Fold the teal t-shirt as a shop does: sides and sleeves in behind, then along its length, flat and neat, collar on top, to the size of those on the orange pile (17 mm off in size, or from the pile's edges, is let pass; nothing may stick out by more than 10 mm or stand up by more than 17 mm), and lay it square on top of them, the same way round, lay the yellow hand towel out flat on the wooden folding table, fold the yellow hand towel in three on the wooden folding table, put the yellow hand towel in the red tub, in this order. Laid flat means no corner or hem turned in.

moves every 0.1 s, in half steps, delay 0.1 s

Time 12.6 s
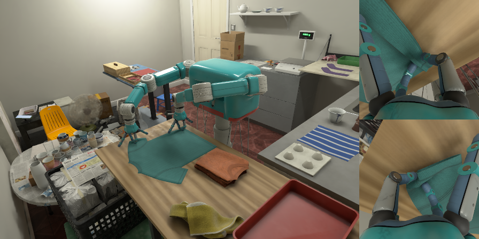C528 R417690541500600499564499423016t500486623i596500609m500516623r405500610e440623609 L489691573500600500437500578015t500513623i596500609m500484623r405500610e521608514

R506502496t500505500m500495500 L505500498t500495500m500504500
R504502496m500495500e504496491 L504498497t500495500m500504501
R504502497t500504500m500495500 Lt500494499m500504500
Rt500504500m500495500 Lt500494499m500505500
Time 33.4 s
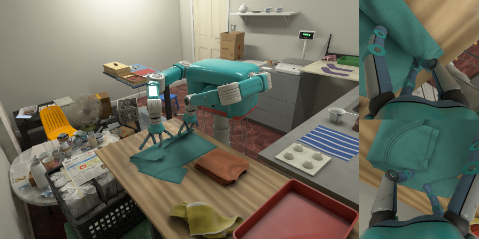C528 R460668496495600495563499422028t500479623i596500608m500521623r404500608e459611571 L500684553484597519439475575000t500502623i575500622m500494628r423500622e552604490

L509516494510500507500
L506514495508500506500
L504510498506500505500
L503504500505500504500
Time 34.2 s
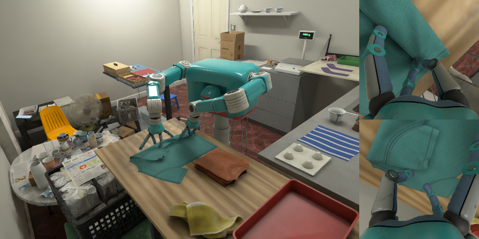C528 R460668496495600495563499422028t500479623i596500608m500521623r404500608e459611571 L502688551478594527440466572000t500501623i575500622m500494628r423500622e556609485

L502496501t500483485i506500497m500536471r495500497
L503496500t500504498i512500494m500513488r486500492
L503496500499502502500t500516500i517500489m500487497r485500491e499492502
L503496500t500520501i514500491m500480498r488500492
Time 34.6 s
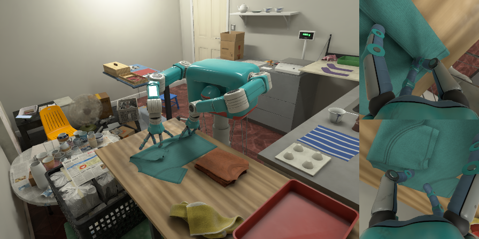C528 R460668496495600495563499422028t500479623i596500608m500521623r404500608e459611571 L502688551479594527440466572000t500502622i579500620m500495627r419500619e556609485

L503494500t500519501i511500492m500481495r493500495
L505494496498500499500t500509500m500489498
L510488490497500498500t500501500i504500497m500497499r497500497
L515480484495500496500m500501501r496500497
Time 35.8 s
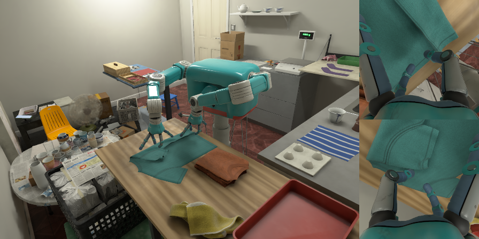C528 R460668496495600495563499422028t500479623i596500608m500521623r404500608e459610571 L508679543486598517439478576028t500521623i597500608m500479623r404500609e560597484

L506486492495500496500
hold
hold
hold
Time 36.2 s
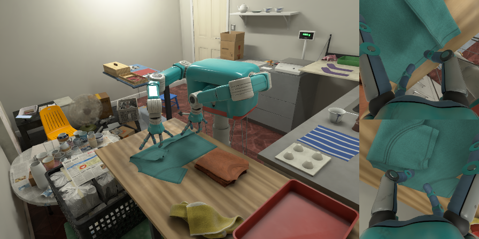C528 R460668496495600495563499422028t500479623i596500608m500521623r404500608e459610571 L509676541489599513438483577028t500521623i597500608m500479623r404500609e561595484

R500494510t500506500m500495500 L514490488498500499500t500499499m500502499
R497490520 L528482476497500498500t500495498i498500501m500508497r502500502
R497486528501500498500m500494500 L535478466497498498500t500499500i499500500m500502500r500500499
R499486529t500503498m500495498 L539476461497498498500t500496499i499500501m500507498r502500502
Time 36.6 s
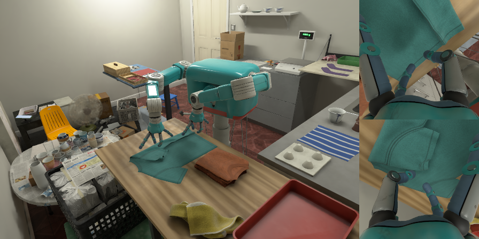C528 R460667499495600495563499422020t500484624i596500608m500517624r404500608e454609574 L512674537490599512438485577022t500518622i595500610m500483621r404500609e566592482

R500486530501500498500t500508496i498500502m500489495r502500502 L543474455495500496500t500493497i498500502m500511495r504500503e550476483
R503484532502500497500t500501500i501500500m500499500r501500500 L544474451495500496500t500502501i502500498m500497501r497500498e554476485
R507484535t500499501 L541474448496500495500t500504502i503500497r497500497e560478483
R508486536504500498500r499500499 L541474445495500494500m500491504
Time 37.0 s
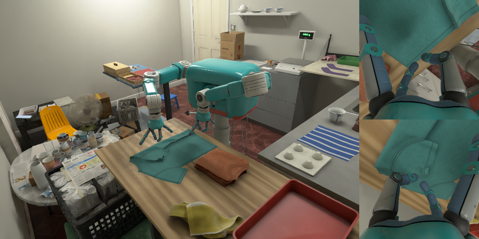C528 R460664505497600497563499422009t500489622i596500609m500511621r405500610e448607580 L521669527492599509437488577015t500516621i593500612m500488620r406500611e578587478

R513486537504500498500t500498501r498500498 L536474442494500495500
R516488539502500497500r498500498 L531476441494500495500
R520490540502500497500r497500497 L524478441494500495500
R525492541r498500498 L515482444494500495500
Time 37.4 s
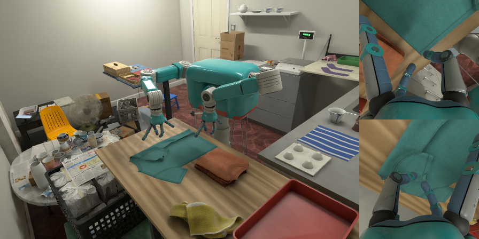C528 R462662513499600499563500422014t500486623i597500608m500514623r407500611e443606585 L529664513496600504437494577025t500520623i593500611m500481623r404500608e590585475

R532496544501500498500r498500498 L505486446494500495500
R538498546e483494520 L494490448494500495500
R550498550e486488519 L481496446
R562500551r498500498 L471498441
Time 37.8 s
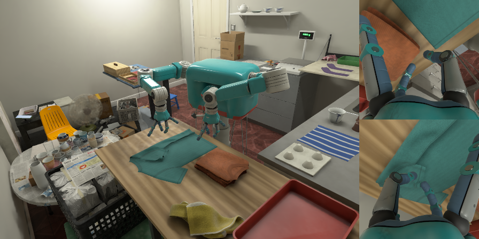C528 R470662523499600499563500422015t500486623i597500608m500514623r408500612e439604590 L528662501499600500437499578026t500520623i593500611m500481623r404500608e593585475

R570502550 L466500432497500500500e486506499
R572502544r498500498 L459500427
R571502538r498500498 L455502424498500503500
R570504530 L455504424
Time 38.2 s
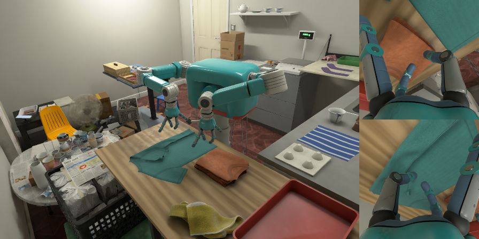C528 R482663532499600499563500422015t500486623i597500608m500514623r409500613e438604590 L521662488499600499437500578026t500520623i593500611m500481623r404500608e590586475

R564504515r497500497 L456502425
R555506503 L459502432497500500500
R551508495 L463504440496500502500
R551512488 L467506451
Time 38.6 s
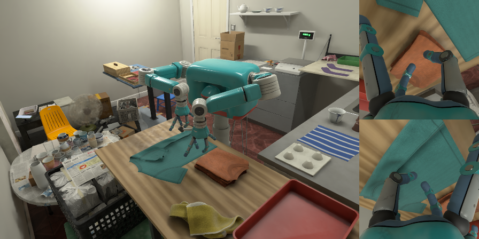C528 R496665536499600500563500422015t500486623i597500608m500514623r410500614e443604585 L512664472498600499437500578026t500520623i593500611m500481623r404500608e583592475

R550514483 L471508461
R552516481 L470512470
R553520479 L468516476
R552522477 L466520482
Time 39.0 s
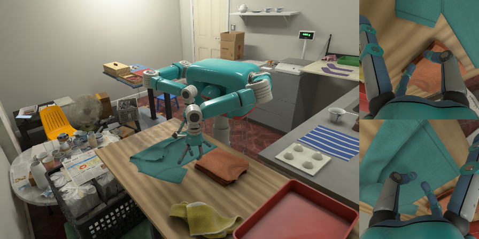C528 R508669532500600500563500422015t500486623i597500608m500514623r410500614e453608576 L504667462498600498437500577026t500520623i593500611m500481623r404500608e574598477

R554522475 L465524487
R554522475 L464526491499500502500
R549522474 L466526495
R546520475e549512474 L468526499
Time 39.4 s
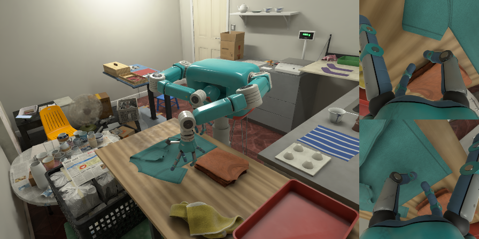C528 R519674526500600500563500422015t500486623i597500608m500514623r410500614e463612569 L496673459497600498437500577026t500520623i593500611m500481623r404500608e565604480

R545520476e546510479 L469524502
R542518477e547512480 L472524504
R538516479 L476520505
R532514481 L482516504
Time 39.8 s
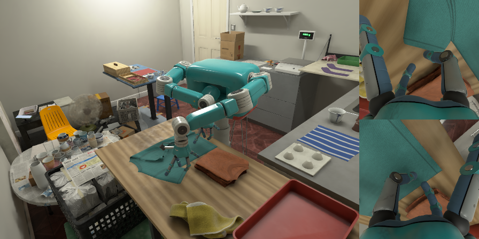C528 R527678521500600500563500422015t500486623i597500608m500514623r410500614e471613565 L490678459497600498437500577026t500520623i593500611m500481623r404500608e559609483

R520508490 L490510503
hold
hold
hold
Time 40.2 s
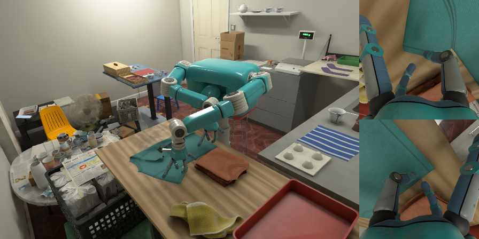C528 R532681519500600500563500422015t500486623i597500608m500514623r410500614e476615564 L488681460497600498437500577026t500520623i593500611m500481623r404500608e556612486

hold
hold
L500494503
hold
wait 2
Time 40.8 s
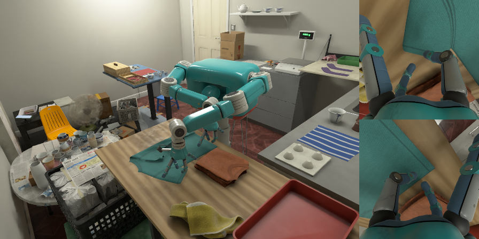C528 R532681519500600500563500422015t500486623i597500608m500514623r410500614e476615564 L487681460497600498437500577026t500520623i593500611m500481623r404500608e556611486

R503502500 L499498502500492500500
R504508498 L495500504500484500500
R506512499 L492504507500478500500
R506514499 L494508508502474501500
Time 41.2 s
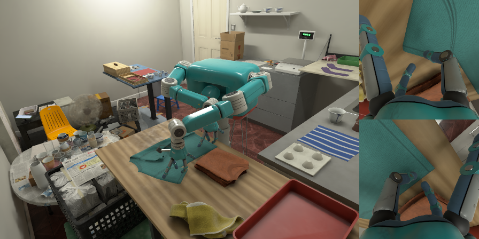C528 R532682518500600500563500422015t500486623i597500608m500514623r410500614e477616564 L487681460497600498431500572026t500520623i593500611m500481623r404500608e555612486

R506516499 L495512506502472501500
R504516498 L496516505500472500500
R503516500 L498518503499474502500
R502516501e500520503 L499518502499478502500
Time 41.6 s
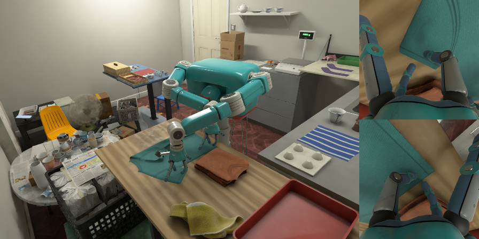C528 R533686518500600500563500422015t500486623i597500608m500514623r410500614e478618563 L485685461498600498418499557026t500520623i593500611m500481623r404500608e553614488

R502514501e500526503 L502518501500486500500
R502510501e500522503 L500518503500492500500
R500504503e499512502 L500510503
hold
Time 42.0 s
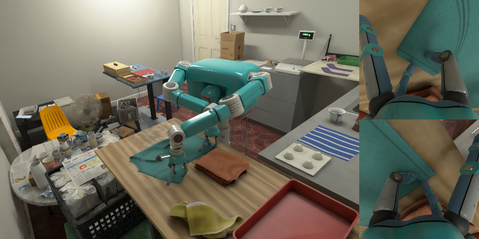C528 R533689518500600500563500422015t500486623i597500608m500514623r410500614e478623564 L485689461497600498412499548026t500520623i593500611m500481623r404500608e552617489

L502496501
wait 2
R502500501 L502500501
R502502501
L502500501
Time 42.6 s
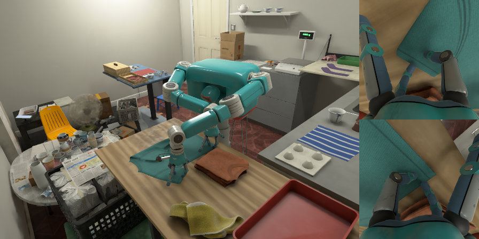C528 R533689518500600500563500422015t500486623i597500608m500514623r410500614e478623564 L485690461497600497412499548026t500520623i593500611m500481623r404500608e552618489

hold
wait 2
L502498501
L502500501
hold
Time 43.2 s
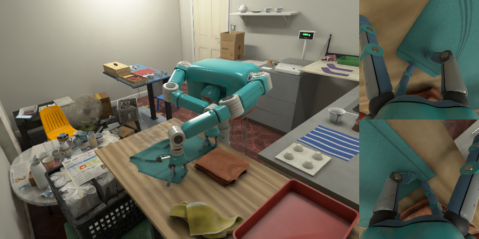C528 R533690518500600500563500422015t500486623i597500608m500514623r410500614e478623564 L485690461497600497412499548026t500520623i593500611m500481623r404500608e552618489

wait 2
L500500503
hold
L502500501
hold
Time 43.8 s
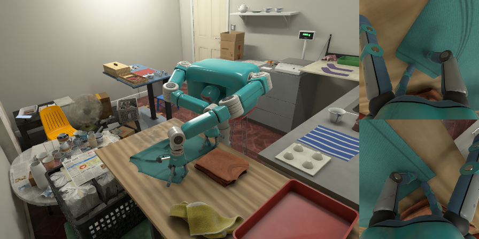C528 R533690518500600500563500422015t500486623i597500608m500514623r410500614e478623564 L485691461497600497412499548026t500520623i593500611m500481623r404500608e552618489

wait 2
L502500501
hold
L500500503
hold
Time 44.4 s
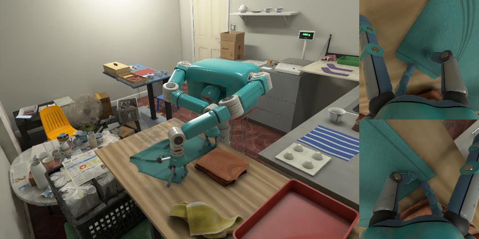C528 R533690518500600500563500422015t500486623i597500608m500514623r410500614e478623564 L485691461497600497412499548026t500520623i593500611m500481623r404500608e552619490

hold
Lm500499500
hold
hold
R502502501 L502500501m500499501
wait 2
R500498500
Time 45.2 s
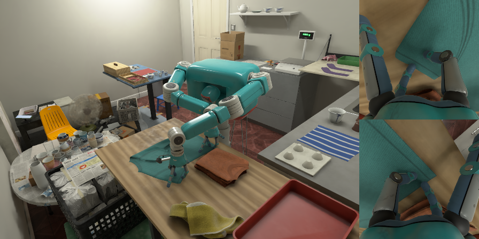C528 R533690518500600500563500422015t500486623i597500608m500514623r410500614e478624564 L485691461497600497412499548025t500520623i593500611m500481623r404500608e552619490

Lt500500501m500498501
hold
hold
R502500501
R502502501
hold
Lt500501500m500498501
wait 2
R499500502t500505500m500495500r494500494 L499500502t500495500m500504501
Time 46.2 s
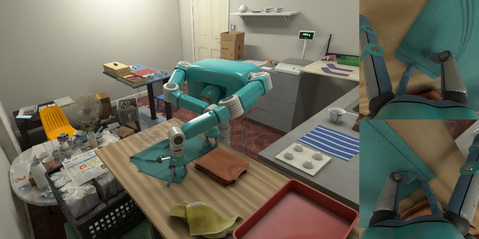C528 R533690518500600500563500422014t500486623i597500608m500514623r410500614e479624564 L485691461497600497412499548026t500519623i593500611m500481623r404500608e552619490

R498500503 L498500503m500505500
R496500505t500505500 L498500503t500494500
R498500506t500505500m500495500 L496502505t500494500m500506500
R498500506t500505500m500495500 L495500504t500494500m500505500
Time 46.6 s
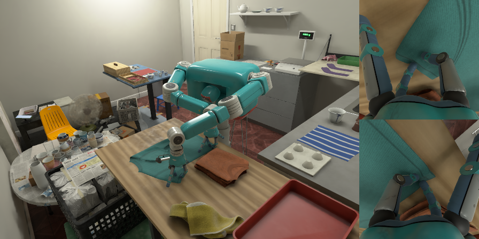C528 R532690518500600500563500422005t500491623i597500608m500510623r408500612e478624564 L485691461497600497412499548016t500514623i593500611m500485623r404500608e551619490

Rt500505500m500494500 Lt500494500m500505500
R498502503t500505500m500493500 L498502503t500494500m500505500
Rt500506499m500493501 L498500503t500494500m500505500
Rt500505499m500496498 L498500503t500494500m500505500
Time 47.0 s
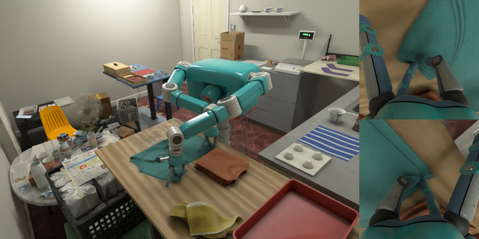C528 R532690519500600499563500423000t500495625i597500608m500507626r408500612e477624564 L484691462497600497412499548002t500506624i593500611m500491623r404500608e550619492

Rt500514492i497500502m500480487r497500497 L496502502t500494499m500505500
Rt500522484i495500504m500466474r499500500 L498502503t500493499m500507500
Rt500528475i495500504m500458461r502500502 Lt500487492i502500498m500517490r502500502
Ri495500504r504500503 Lt500476482i499500500m500532475r505500504
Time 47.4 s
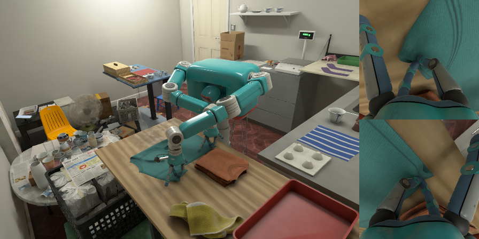C528 R532690519500600499563500423000t500498623i594500611m500505625r408500612e477624564 L483691462497600497412499548000t500505626i593500611m500492625r404500608e549620492

Ri495500504r505500504 Lt500467472i497500502m500541460
Rt500525478i495500504m500458460r505500504 Lt500468473i496500503r505500504
Rt500524479i494500504r505500503 Lt500468474i497500502r505500504
Ri494500504r503500502 Li498500501r505500504
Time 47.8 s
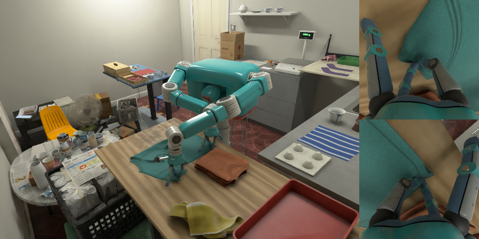C528 R532690519500600500563500423000t500500621i588500615m500505626r413500616e477624564 L483691462497600497412499548000t500504625i587500616m500492624r409500612e549620492

R499502502i494500504 L500496503r506500504
R498496503i494500503r503500502 L498486506502502501500i501500500r506500504
R495490506i494500503m500457459 L496472509500506503500r506500504
R493482510r502500501 L493458512498508503500r506500503
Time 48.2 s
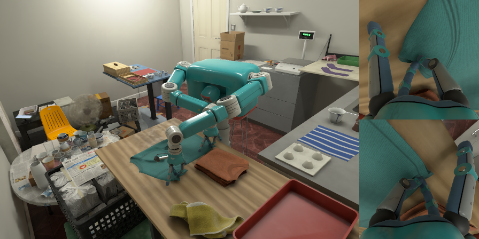C528 R532690519500600500563500422000t500501621i581500619m500505626r416500618e476623565 L483689463497600498413498549000t500504625i583500619m500492624r415500617e549619492

R493478512i495500502 L494452515496508502500r506500503
R493478512 L490454520498508503500i499500501r505500503
R490480513r502500501 L486456522498510503500r505500502
R490482517r503500501 L484458525498512503500r504500502
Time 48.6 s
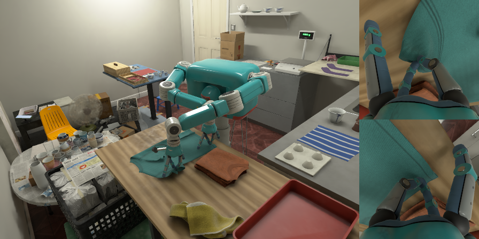C528 R530685522500600500563500423000t500500621i576500621m500505626r418500619e472621566 L480679467494600496417497556000t500504625i584500618m500492624r422500621e551611489

R486482519 L481460528496514502500i501500500
R486484519r503500501 L479462532496516502500
R484486521t500510493i503500499m500477482r501500500 L477466535496516502500
R485488524i506500497r497500499 L474470535496516502500e486476519
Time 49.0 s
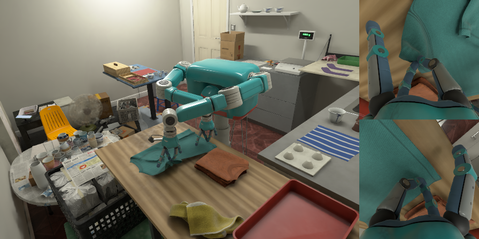C528 R527683525500600500563500423000t500500621i576500621m500505626r421500620e469619567 L476672472492600494423498564000t500504625i584500619m500492624r425500622e550607490

R485490524t500508494i499500501m500481485r503500502 L474474535496514502500e482480521
R484492521t500507494i494500503m500482487r506500503 L473476533498512503500
R486494519t500504497i494500503m500487492r506500503 L477484530499512502500
R488494516t500500499i494500502m500494496r504500502 L478484526499510502500
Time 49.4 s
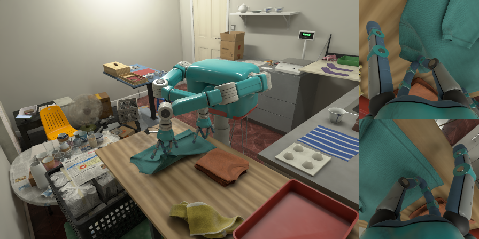C528 R523681530500600500563500422000t500498622i574500623m500506624r425500622e462618570 L469667480490599493431498572000t500504625i583500619m500492624r425500622e546603495

R492496514i503500499r498500499 L484490521497506500500
Ri508500496r494500497 L494494511
Rt500501498i511500495r491500495
Ri509500495r492500495
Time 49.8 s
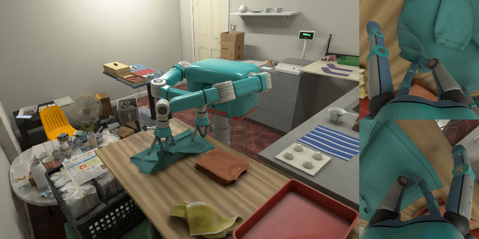C528 R521681532500600500563500422000t500496622i579500620m500506624r421500621e461618571 L467666483489599492433499574000t500504625i583500619m500492624r425500622e544603497

Rr494500496
Ri504500498m500495497r496500497
Rr497500498
Ri502500499
hold
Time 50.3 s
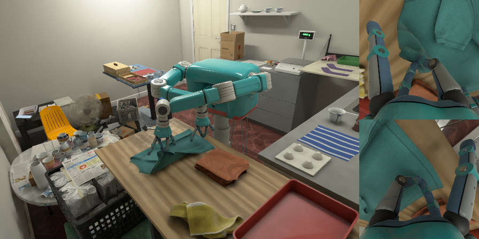C528 R521681532500600500563500422000t500496621i586500617m500506624r415500616e461618571 L467666483489599492433499574000t500504625i583500619m500492624r425500622e544603497

R502498501i501500499r499500500
R506498495t500498500i503500498m500499498r497500499
R510498487t500489501i506500495m500509500r494500496
R513498480t500482501i509500493m500517500r491500493
R514500475501500498500t500484501r495500496
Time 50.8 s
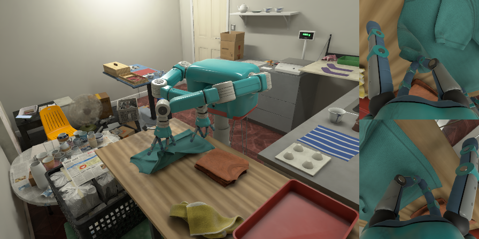C528 R522681530500600500563500422000t500493621i588500615m500507623r411500614e462618570 L467666483489599492433499574000t500504625i583500619m500492624r425500622e544603497

R515502474
R515502474t500497501r497500497
R515504476i501500499m500501500r497500497
R513506480i501500499r497500497
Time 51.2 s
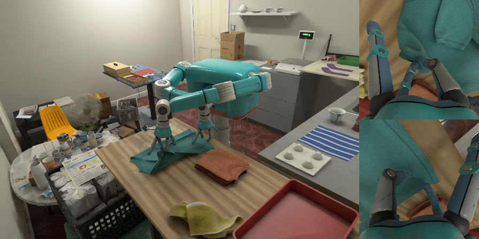C528 R525682524501600501563500422031t500478622i595500609m500522623r406500611e467619567 L467666483489599492433499574000t500504625i583500619m500492624r425500622e544603497

R509508482t500501500r498500498
R508512483m500499500
R507518488t500501500
R506522492t500501500m500499500r498500498
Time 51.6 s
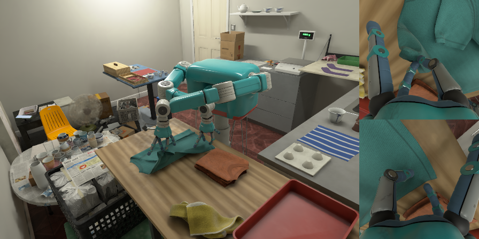C528 R527684520500600501563500422030t500478623i596500609m500522623r408500612e472621566 L467666483489599492433499574000t500504625i583500619m500492624r425500622e544603497

R502520494t500501500m500499500r498500498
R501518496e510504497
R501512498r498500498
hold
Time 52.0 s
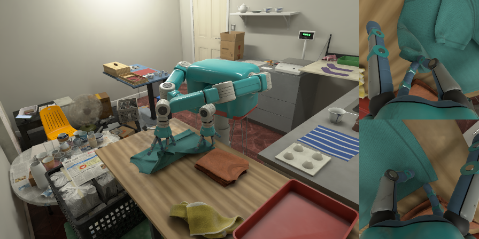C528 R528689518500600501563500422028t500479623i596500608m500521623r409500613e474623565 L467666483489599492433499574000t500504625i583500619m500492624r425500622e544602497

hold
Rr496500497
hold
R502498501
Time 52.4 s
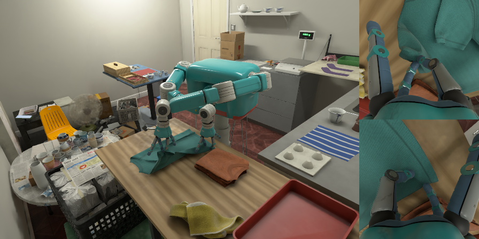C528 R528690518501600501563500422027t500479623i596500608m500521623r409500613e474623565 L467666483489599492433499574000t500504625i583500619m500492624r425500622e544602497

R502500501r497500497
R502502501r497500497
R502504501r497500497
Rr498500498
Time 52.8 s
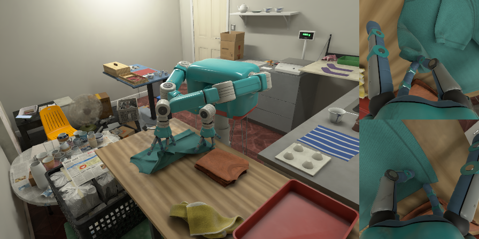C528 R528690518501600501563500422027t500479623i596500608m500520623r407500612e474624565 L467666483489599492433499574000t500504625i583500619m500492624r425500622e544602497

hold
hold
R499500504t500504500m500495500r496500496
hold
R498502506t500504500m500495500
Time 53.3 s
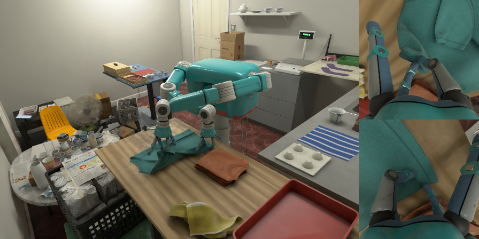C528 R528690518501600500563500422026t500480623i596500608m500520623r408500612e474624565 L467666483489599492433499574000t500504625i583500619m500492624r425500622e544602497

R498502506t500504500m500495500
R496500505t500504500m500495500
R498500506t500504500
R498500506t500504500m500495500
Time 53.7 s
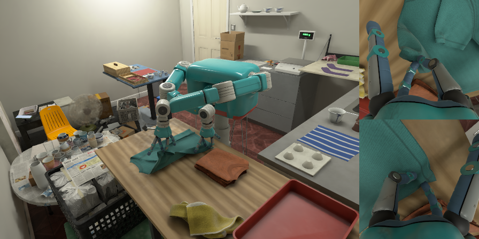C528 R527691519501600500563500422014t500486623i596500608m500513623r408500612e473624566 L467666483489599492433499574000t500504625i583500619m500492624r425500622e544602497

Rt500504500m500496500
R499500504t500504500m500495500
R498500506t500504500m500495500
Rt500504500m500495500
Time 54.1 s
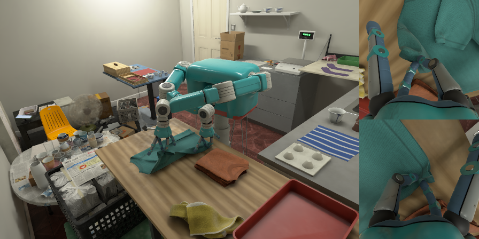C528 R527690520501600500563500422004t500491623i596500608m500508623r408500612e472624566 L467666483489599492433499574000t500504625i583500619m500492624r425500622e544602497

Rt500504500m500495500
Rt500505500m500493502
Rt500506500m500498500
Rt500513493i498500502m500482489r497500498
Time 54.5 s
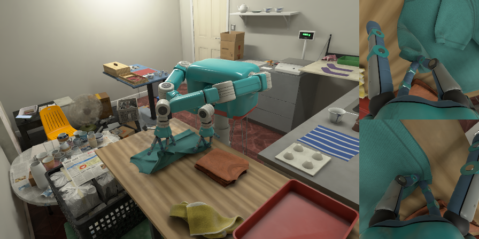C528 R527690520501600500563500422001t500492624i596500608m500506625r408500612e472623566 L467666483489599492433499574000t500504625i583500619m500492624r425500622e544602497

Rt500526482i495500504m500466474r499500500
Rt500532474m500454460r503500502
Ri495500504r506500505
Rt500532474i495500504r506500505
